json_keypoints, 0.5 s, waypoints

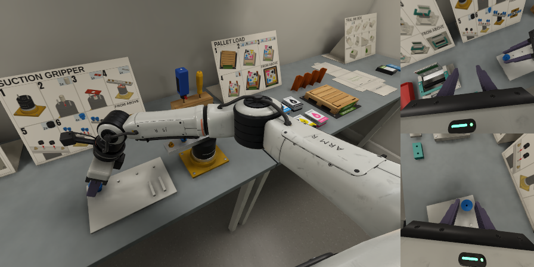R 518 181 38, 12 51 -85, 97 -23 0, 47. L 456 407 212, 54 -5 -84, -10 -100 0, 55. Base. Camera 148 -28 518, 68 -24 -69, -34 -94 0
{"right": {"points": [503.6, 120.1, 140.7, 486.1, 188.7, 38.2, 550.9, 173.4, 38.6]}, "left": {"points": [390.9, 413.4, 312.2, 452.4, 369.9, 211.6, 459.7, 444.3, 211.7]}, "base": [0.0, 0.0, 0.000]}

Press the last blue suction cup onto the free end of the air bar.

{"right": {"points": [504.1, 119.9, 140.6, 498.1, 186.1, 38.4, 539.1, 176.0, 38.2]}, "left": {"points": [390.9, 413.5, 312.3, 451.9, 369.5, 211.5, 460.2, 443.8, 211.9]}, "base": [0.1, 0.1, 0.000]}
